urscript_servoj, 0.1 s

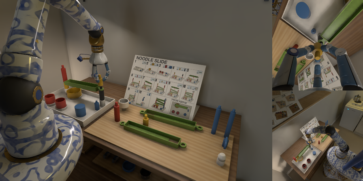R joints -28 31 -17 98 12 53 -3, 519 127 185, -1 1 -100, 99 16 -1, 22, tips 0 -19 146, 16 9 146, -17 9 146. Torso joints 572. Base. Camera -151 -484 554, 78 45 -44, 50 -87 0
servoj([-0.4890, 0.5404, -0.2999, 1.7068, 0.2070, 0.9298, -0.0580])
rq_move(216)
set_thumb([0.000, -0.019, 0.146])
set_index([0.016, 0.009, 0.146])
set_middle([-0.017, 0.009, 0.146])
set_torso([0.572])
set_base([0.000, 0.000, 0.0000])

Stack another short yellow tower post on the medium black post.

servoj([-0.4868, 0.5637, -0.2948, 1.6701, 0.2120, 0.9412, -0.0530])
rq_move(243)
set_thumb([0.000, -0.005, 0.139])
set_index([-0.004, -0.003, 0.134])
set_middle([0.002, -0.001, 0.136])
set_base([0.000, 0.000, -0.0001])
